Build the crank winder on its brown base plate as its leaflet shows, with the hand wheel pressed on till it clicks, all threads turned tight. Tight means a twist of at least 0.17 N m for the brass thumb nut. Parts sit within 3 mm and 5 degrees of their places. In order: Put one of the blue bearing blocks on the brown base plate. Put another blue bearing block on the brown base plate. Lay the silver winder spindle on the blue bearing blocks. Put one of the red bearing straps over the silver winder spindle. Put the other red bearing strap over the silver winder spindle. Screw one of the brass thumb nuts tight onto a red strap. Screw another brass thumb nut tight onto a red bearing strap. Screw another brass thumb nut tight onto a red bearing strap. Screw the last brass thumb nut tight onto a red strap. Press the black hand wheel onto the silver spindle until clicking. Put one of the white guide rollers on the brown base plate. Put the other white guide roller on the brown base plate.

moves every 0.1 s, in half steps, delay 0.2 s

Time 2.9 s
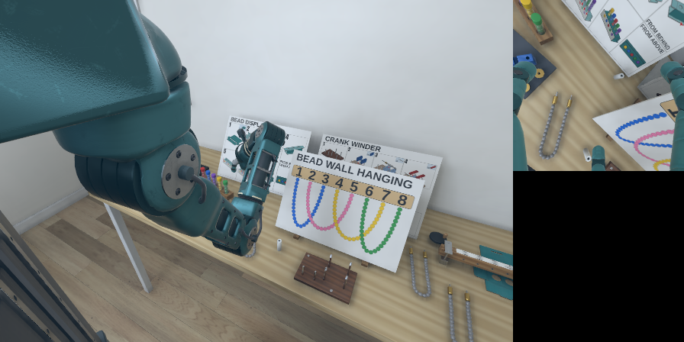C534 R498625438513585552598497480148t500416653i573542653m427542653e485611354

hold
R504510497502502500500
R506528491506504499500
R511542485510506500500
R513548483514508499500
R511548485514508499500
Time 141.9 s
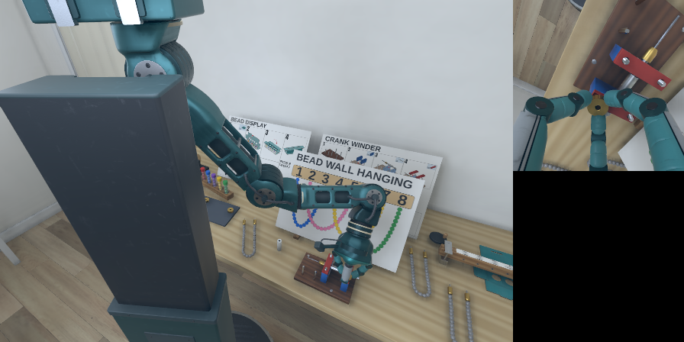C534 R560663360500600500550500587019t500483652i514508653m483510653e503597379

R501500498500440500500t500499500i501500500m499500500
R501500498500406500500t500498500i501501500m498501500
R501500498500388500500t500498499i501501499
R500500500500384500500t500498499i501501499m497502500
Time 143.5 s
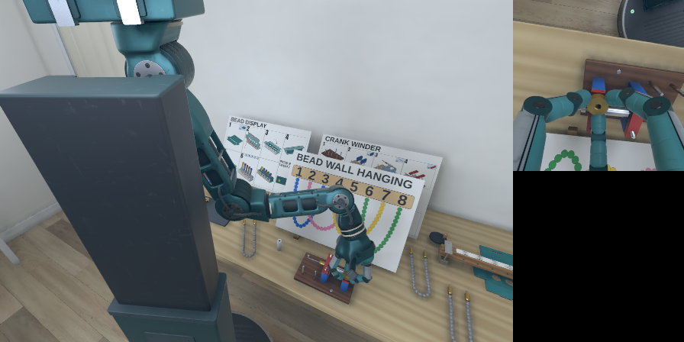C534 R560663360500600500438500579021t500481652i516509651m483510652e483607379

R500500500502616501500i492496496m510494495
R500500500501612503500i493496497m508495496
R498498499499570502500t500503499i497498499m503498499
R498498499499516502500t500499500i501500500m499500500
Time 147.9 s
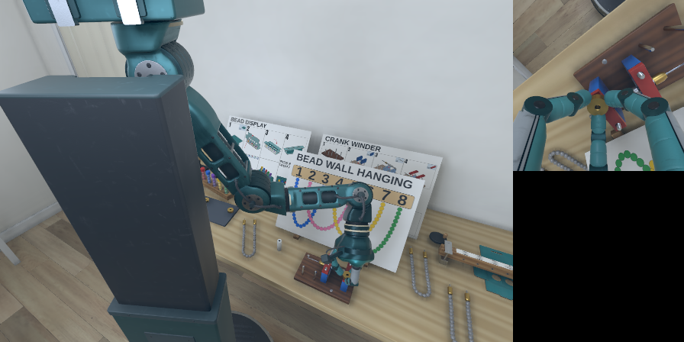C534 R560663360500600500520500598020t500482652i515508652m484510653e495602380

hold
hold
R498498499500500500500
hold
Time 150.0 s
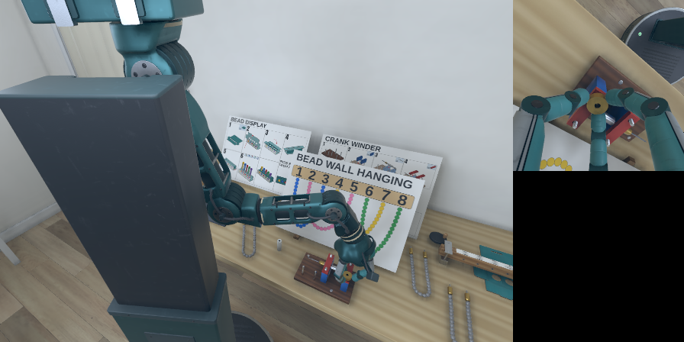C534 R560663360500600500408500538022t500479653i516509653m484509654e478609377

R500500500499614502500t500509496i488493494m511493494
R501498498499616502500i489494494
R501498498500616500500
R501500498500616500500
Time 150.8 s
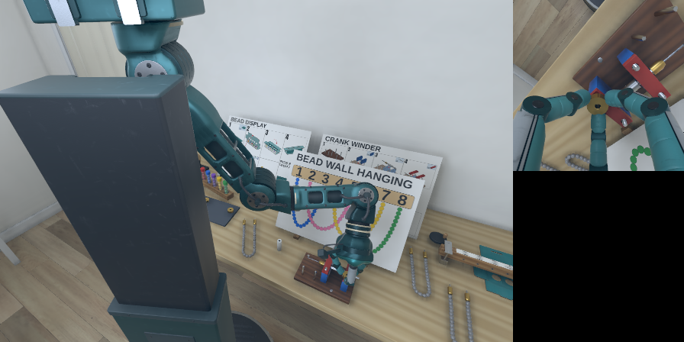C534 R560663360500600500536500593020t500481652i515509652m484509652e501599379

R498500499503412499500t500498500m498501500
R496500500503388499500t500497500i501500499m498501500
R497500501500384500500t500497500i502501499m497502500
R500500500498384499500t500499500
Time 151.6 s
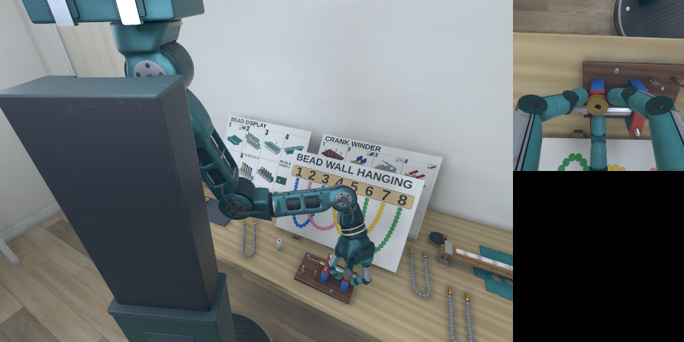C534 R560663360499600500439500579028t500477652i518511652m480511653e484607379

R500500500502480497500t500499500i498499500m499500500
R502500501501538498500t500503498i496498498m505497497
R501502503500580500500t500507497i492495496m510494495
R502500501500604500500
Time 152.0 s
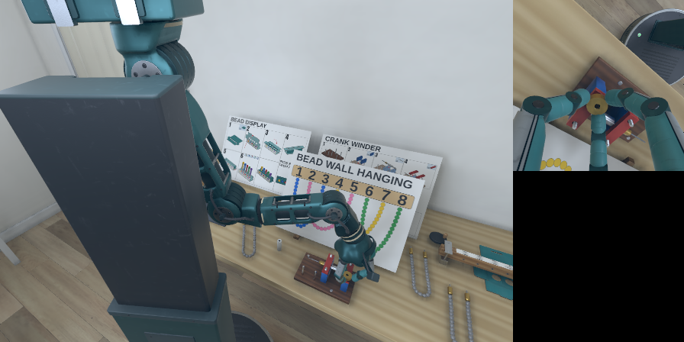C534 R560663359500600500408500539022t500479653i515509653m482510653e479609377

R502500501500614500500t500507497i492495495m510494495
R502500501500616500500t500508497i491495495m511493495
R503498499500616500500m512493494
R503498499499616502500i491495495
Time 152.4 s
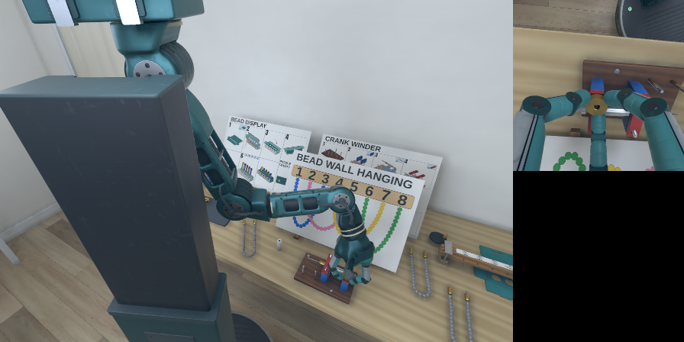C534 R560663360499600500452499588020t500481652i514508652m483510652e486607379

R503498499499616502500m511493494
R501498498499582502500t500503499i496498498m505497498
R500498496499530502500t500500499i499500500m499500500
R499500497502470501500t500499500i501500500
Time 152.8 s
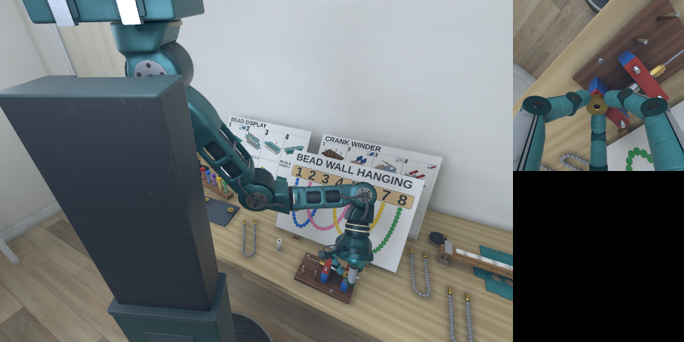C534 R560663360500600500533500595020t500481652i514508652m484509652e500599379

R500500500502420501500t500498500i501500500m498501500
R498500499500392500500t500497500i501500499m498501500
R498500499500384500500t500497500i501501499m497502500
R498500499501384498500m498501500
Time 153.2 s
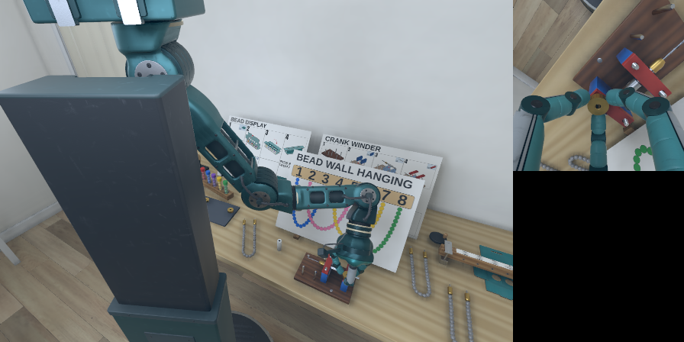C534 R560663360499600500521500598024t500479652i517510653m482510653e498600380

R500500500501384498500i501500500m501500500
R500500500501386498500t500504501i497498501m505497500
R498500499499388497500
R498500499499420497500t500504500i496498500m505497500
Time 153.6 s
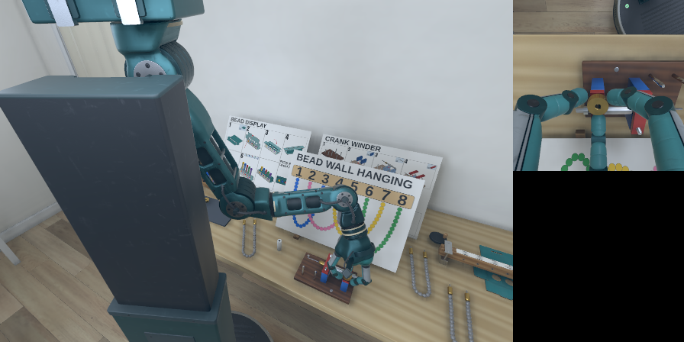C534 R560663360499600500441499581028t500477652i518510652m480511653e484607379

R500500500499470497500t500503500i499500500m500500499
R500500500500526500500t500504498i495497497m506497497
R500500500502574501500t500507497i491495495m510494495
R499500502502602501500t500508496i490494494m512493494
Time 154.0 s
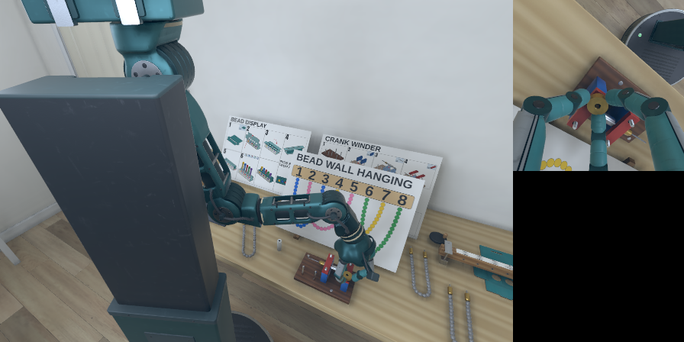C534 R560663360500600499408500538022t500480653i516509653m483510653e478609377

R500500500500612500500i490495495
R502500501500616500500t500509496i490494495m512493494
R502498501500616500500
R500498500499616502500
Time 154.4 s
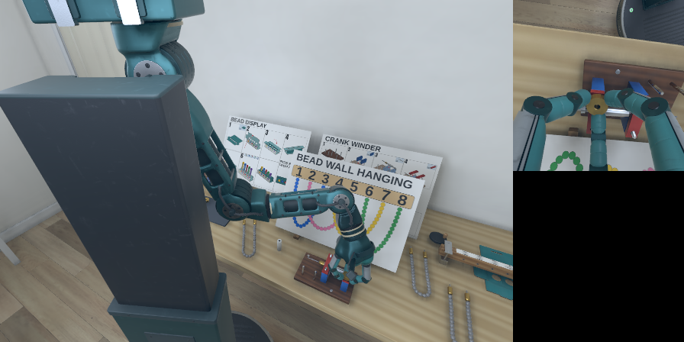C534 R560663360500600500440500580020t500481652i515508652m484509653e485607379

R501500498499616502500
R501498498499594502500
R499498497500550500500
hold
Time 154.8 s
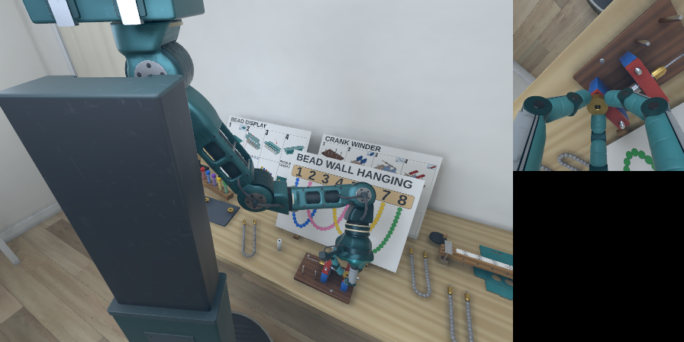C534 R560663360500600500530500595020t500481652i515508652m484509652e499600379

R499498497502502501500
hold
hold
R499500497500490500500t500504498i494497497m507496497
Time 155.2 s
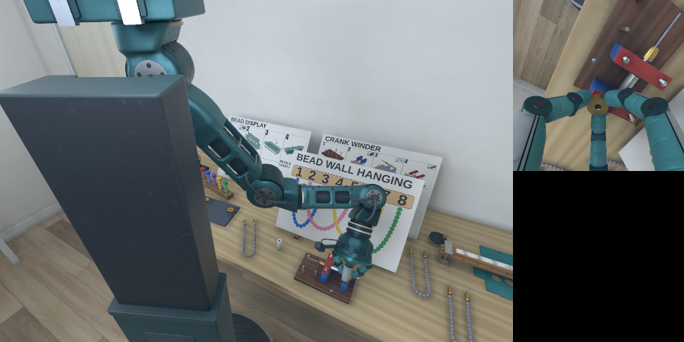C534 R560663360500600500550500586020t500481652i515509652m484509653e503597379

R499500497501474498500t500501500i499500500m501500500
R500500500501440498500t500499500i501500500m499500500
R500500500501406498500t500498500i501501500m499501500
R498500499500386500500t500498500i501501500m498501500
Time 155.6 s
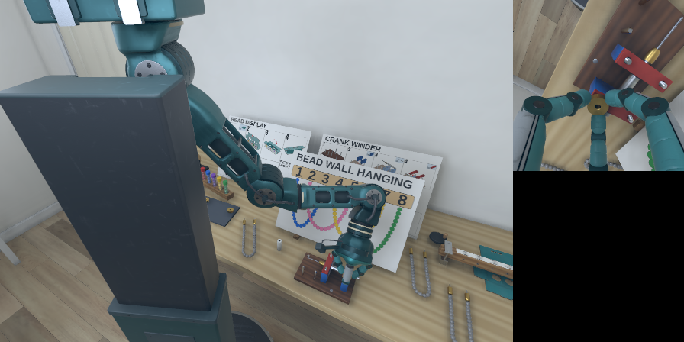C534 R560663360499600500544500590021t500481652i515509652m483510653e502597379

R498500499500382500500t500498500i502501500m497501500
R500500500501382498500t500498500m497502500
R500500500501384498500t500503500i497498500m504498500
R500500500499386497500t500505500i495497500
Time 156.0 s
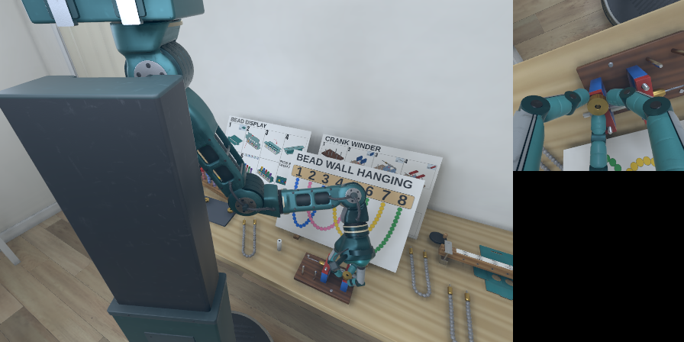C534 R560663360499600500472499596026t500479653i517510653m481511653e490605380

R500500500500394496500t500505500m505497500
R500500500500438496500t500500499m502499499
R500500500501492498500t500504498i495497497m506497497
R500500500502548501500t500508497i491495495m510494495
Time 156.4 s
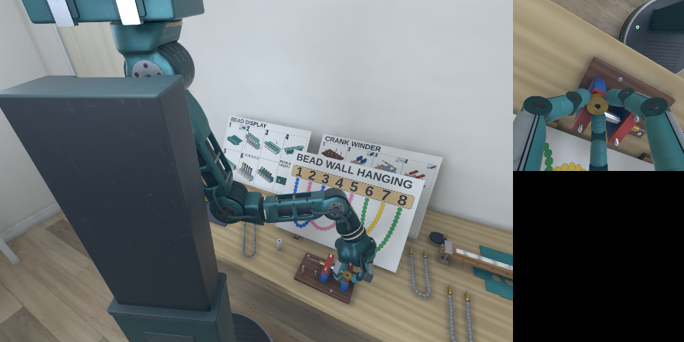C534 R560663360499600499415499553022t500480653i516509653m483510653e479609378

R502500501502586501500t500511495i488493493m513493493
R502500501500608500500t500510496i489494494
R502500501498614499500m512493494
R502498501497616501500
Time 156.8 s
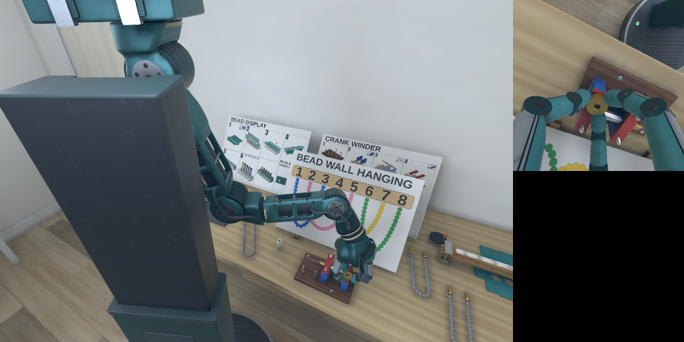C534 R560663360499600500424499565020t500481653i514508653m484509653e481608378

R503498499499616502500
R501500498499616502500
R501498498499612502500t500508497i491495495m510494495
R501498498499572502500t500503499i496498498m504497498
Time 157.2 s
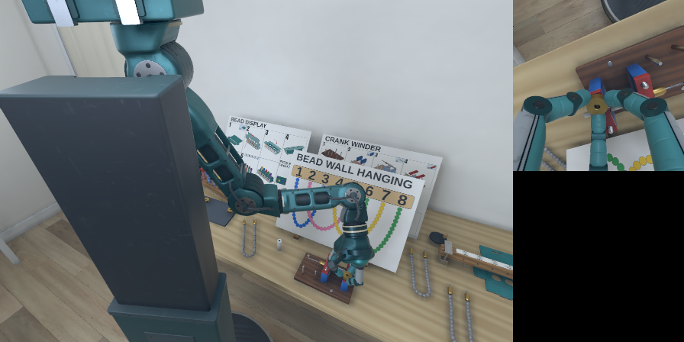C534 R560663360500600500486500599020t500481652i514508652m484509653e493603380

R499498497502518501500t500499500i501500500m499500500
R499500497502458501500t500499500
R498500499502412501500t500498500i501500500m498501500
R497500501500390500500t500497500i501500500m498501500
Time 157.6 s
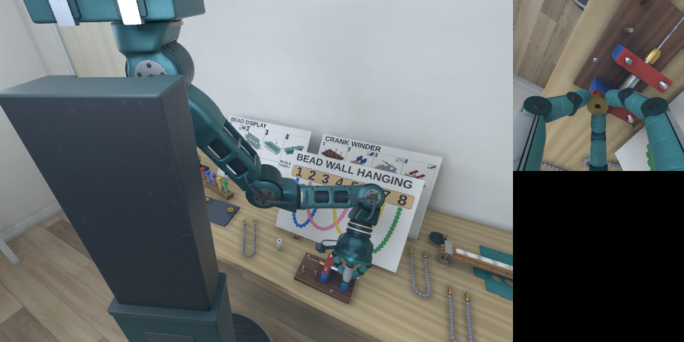C534 R560663360500600500545500589021t500480653i516509653m483510653e502598379

R497500501498384499500t500496500i502501499m496502500
R498500499498384499500t500498500
R498500499500384500500t500503500i498499500m503499500
R500500500501386498500t500506499i496498500m505497499
